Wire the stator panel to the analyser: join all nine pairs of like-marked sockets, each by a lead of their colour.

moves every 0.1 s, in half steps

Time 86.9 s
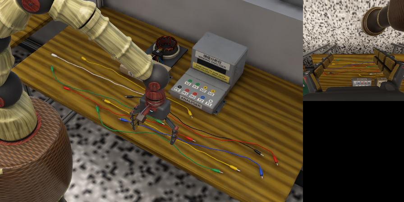C547 R507784478501600500415501552132e426648487

R497496500
B501497500
B502488499
R498498499 B503476498
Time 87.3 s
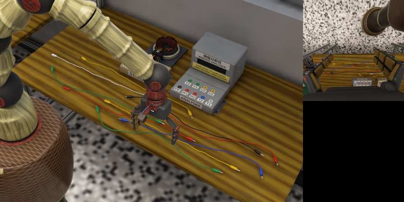C547 R509784478501600500415501552132e428648486

B505465497
B507455496
B508448495
B509443495
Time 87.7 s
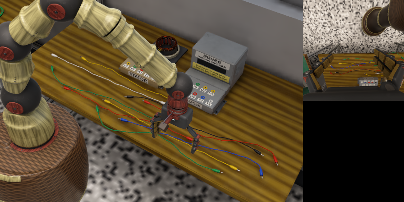C547 R527785468500600500415501553132e444648479

B509442495
B508444495
B507449496
B507456496
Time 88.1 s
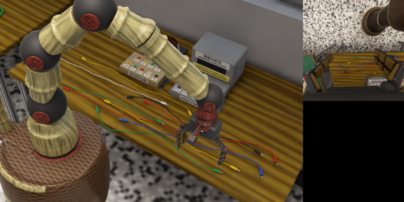C547 R546785458500600500416500554132e465648469

B505466497
B503477498
hold
hold
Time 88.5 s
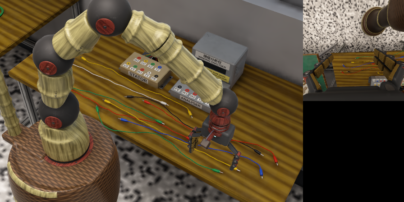C547 R555785453500600500416500555132e473647464

hold
hold
hold
hold
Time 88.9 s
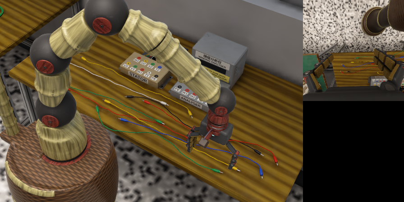C547 R554784453500600500416500555132e474648464

hold
hold
hold
hold
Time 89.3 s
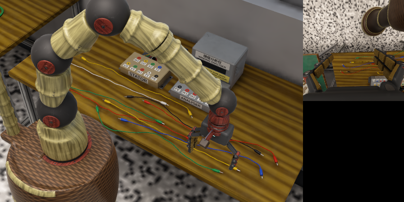C547 R554784453500600500416500555132e474648464

hold
E503507
E512528
E524556
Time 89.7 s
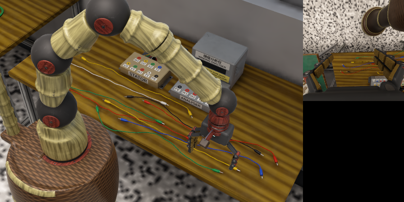C547 R554784453500600500416500555132e474648464

E533576
E533575
E523553
hold
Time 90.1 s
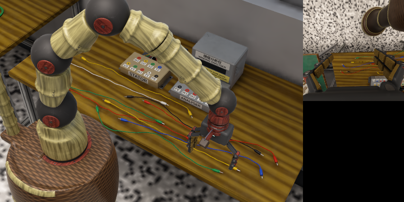C547 R554784453500600500416500555132e474648464

hold
hold
hold
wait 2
R491500516500488500460
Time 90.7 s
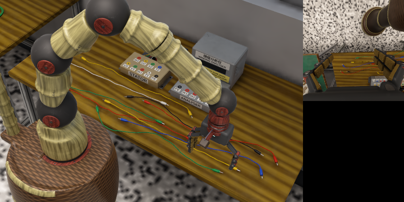C547 R554784453500600500416500555132e474648464

R482504537500476500460
R471508564500464500460
R465512580500456500500
R460514593500448500500
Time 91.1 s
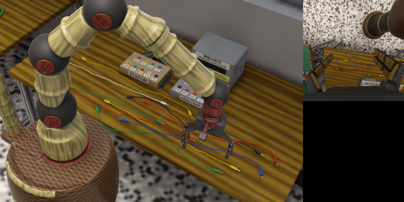C547 R550787465500600499406501534130e472647469

R460516596503444500460
R458516597503442500460
R458516597503442500460
R458516600501440501460
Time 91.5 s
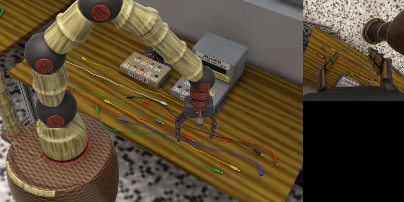C547 R542790485501600499400501494097e469647476

R458516600501440501460
R458516600503442500460
R459516598503442500460
R459516598503442500460
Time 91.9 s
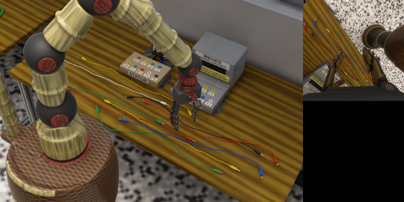C547 R534794506501600499412500453060e467647484

R458516600503442503468
R458518600503448503500
R459518598503454500500
R461518600503462500500
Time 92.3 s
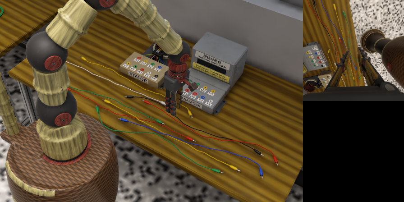C547 R527798524500600499432499427029e467649493

R459516598503472500500
R459516598503486500500
R461516600503496500500
R461516600
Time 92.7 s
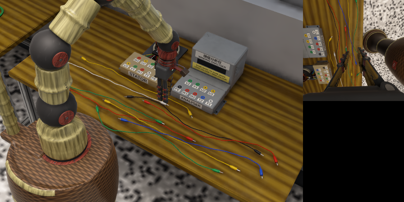C547 R519802544501600499445500416028e466653504

R462516599
R469512582
R475510562
R484504536
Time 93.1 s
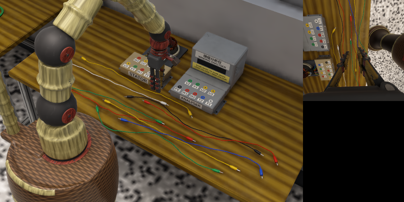C547 R511806565501600499445500416028e466656514

R491500516
R498498504
hold
hold
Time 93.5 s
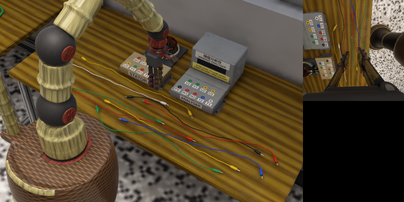C547 R510807567500600500445500416028e466657515

hold
R500496497
hold
R499494496
R500494494
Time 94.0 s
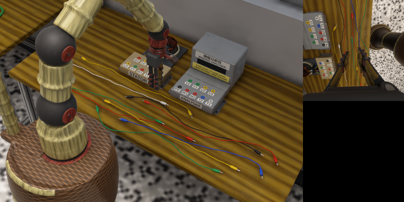C547 R510806567500600500445500416028e466657515

R500494494
hold
hold
R497498500
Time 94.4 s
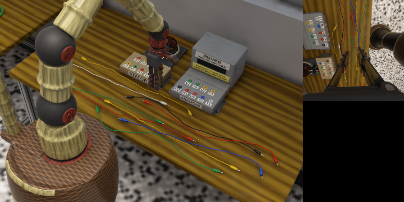C547 R510806567500600500445500416028e465657515

R491508511
R480522523500498500500
R467540541500488500500
R459550553500476500500
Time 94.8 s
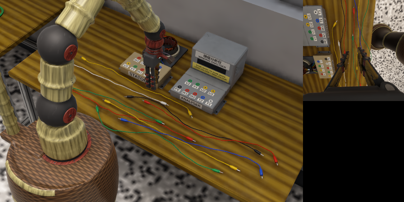C547 R505812573500600500450500414028e466660519

R454556560500470500500
R454556560500468500500
R453556558503468500500
R454556557503470500500
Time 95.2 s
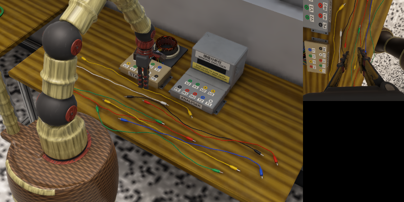C547 R496824586500600499470499405028e465668532

R454556557503470500500
R456558559501468501500
R459560556501470501500
R460564552503476500500
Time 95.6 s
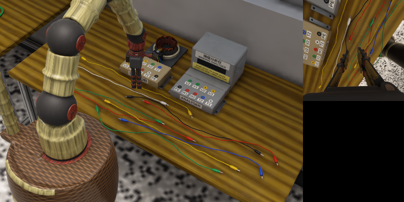C547 R487837598500600499491499400028e463679544

R465570545503486500500
R473576535
R485578522
R491572508
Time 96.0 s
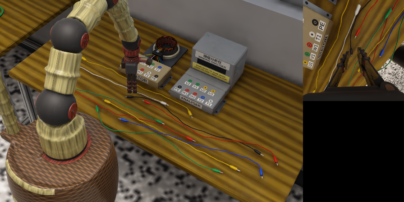C547 R481853605500600499495499400028e461693554

R497554500
R500532497
R500514497
R500502497
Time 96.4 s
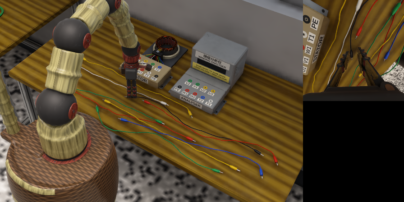C547 R481860605500600500495500400028e462699557

hold
hold
R503502506500498500492
R505506514500496500500
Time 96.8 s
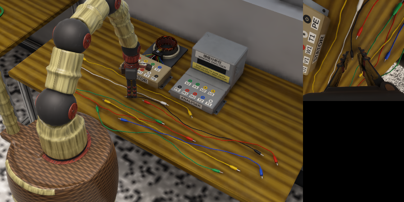C547 R481861606500600500495500400028e462700557

R505514512500496500500
R503518503
R503520497
R504518496
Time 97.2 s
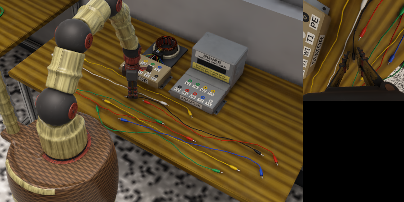C547 R482865608500600499497499400020e463704559

R504510496
hold
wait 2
R497498497
R497502497
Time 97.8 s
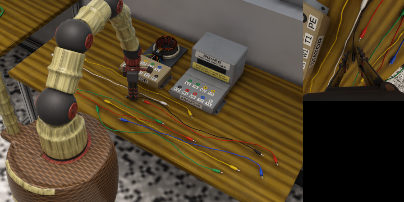C547 R482866607500600500497500400020e463705559

R496506498
R496508498
R496508498
R496508498
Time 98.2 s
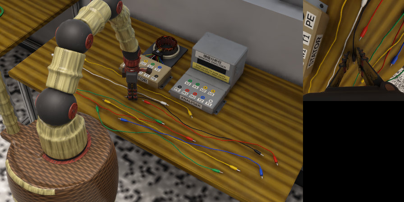C547 R482868608500600500497500400020e463707560

R502496496
hold
hold
hold
